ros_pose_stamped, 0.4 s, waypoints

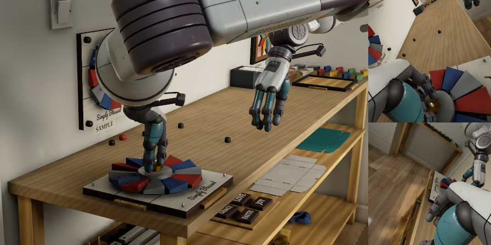R 451 -35 119, 0 0 -100, -11 99 0, 40, tips 22 27 153, 29 88 155, 6 89 155. L 549 310 64, 1 0 -100, -58 81 0, 11, tips 17 -41 152, 37 -81 156, 7 -63 150. Base. Camera -402 1255 531, 65 -72 -27, -74 -67 2
right_pose: {position: {x: 0.4509, y: -0.0347, z: 0.1186}, orientation: {x: 0.057, y: -0.998, z: -0.002, w: 0.000}}
right_gripper: {position: 0.0405}
right_thumb: {thumb_x: 0.0216, thumb_y: 0.0272, thumb_z: 0.1531}
right_index: {index_x: 0.0294, index_y: 0.0877, index_z: 0.1549}
right_middle: {middle_x: 0.0055, middle_y: 0.0885, middle_z: 0.1545}
left_pose: {position: {x: 0.5489, y: 0.3098, z: 0.0636}, orientation: {x: -0.306, y: 0.952, z: 0.000, w: 0.006}}
left_gripper: {position: 0.0113}
left_thumb: {thumb_x: 0.0172, thumb_y: -0.0406, thumb_z: 0.1515}
left_index: {index_x: 0.0374, index_y: -0.0812, index_z: 0.1563}
left_middle: {middle_x: 0.0071, middle_y: -0.0634, middle_z: 0.1497}
base: {forward: 0.0000, left: 0.0000, turn_left: 0.000}

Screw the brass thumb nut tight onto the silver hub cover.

right_pose: {position: {x: 0.4510, y: -0.0342, z: 0.1188}, orientation: {x: 0.057, y: -0.998, z: -0.002, w: 0.000}}
right_gripper: {position: 0.0401}
right_thumb: {thumb_x: 0.0217, thumb_y: 0.0272, thumb_z: 0.1531}
right_index: {index_x: 0.0294, index_y: 0.0867, index_z: 0.1545}
right_middle: {middle_x: 0.0055, middle_y: 0.0884, middle_z: 0.1542}
left_pose: {position: {x: 0.5446, y: 0.3068, z: 0.0577}, orientation: {x: -0.304, y: 0.953, z: 0.002, w: 0.001}}
left_gripper: {position: 0.0396}
left_thumb: {thumb_x: 0.0209, thumb_y: -0.0278, thumb_z: 0.1530}
left_index: {index_x: 0.0343, index_y: -0.0870, index_z: 0.1541}
left_middle: {middle_x: 0.0085, middle_y: -0.0870, middle_z: 0.1541}
base: {forward: -0.0004, left: 0.0000, turn_left: 0.001}
